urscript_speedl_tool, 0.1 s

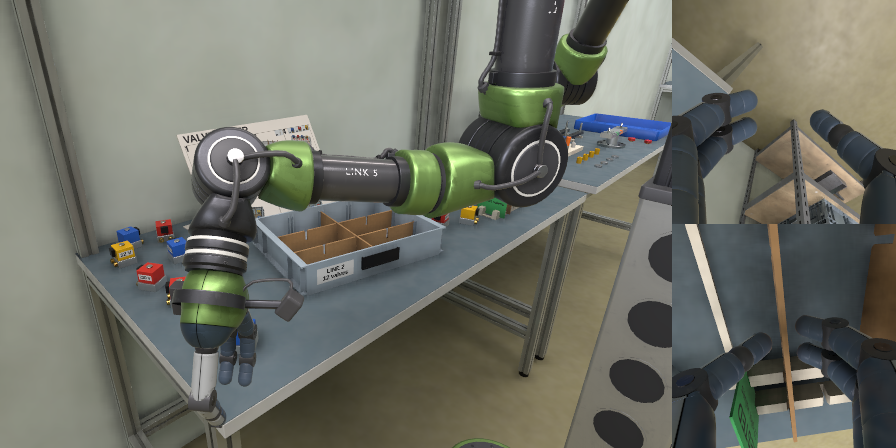R 441 460 1300, 7 100 6, 72 -9 69, 18, tips 0 -18 145, 12 17 146, -12 17 146. L -116 360 360, 0 100 0, -11 0 -99, 40, tips 0 29 145, 12 -28 146, -12 -28 146. Base. Camera 512, 0 41 91, 100 -1 0

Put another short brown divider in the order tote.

speedl(in_tool([0.000, 0.000, 0.000, 0.00, 0.00, 0.00]), a=5) # right
rq_move(218) # right
set_thumb([0.000, 0.000, 0.000]) # right
set_index([0.000, 0.000, 0.000]) # right
set_middle([0.000, 0.000, 0.000]) # right
speedl(in_tool([0.000, 0.000, 0.000, 0.00, 0.00, 0.00]), a=5) # left
rq_move(175) # left
set_thumb([0.000, 0.000, 0.000]) # left
set_index([0.000, 0.000, 0.000]) # left
set_middle([0.000, 0.000, 0.000]) # left
set_base([0.000, 0.000, 0.00])
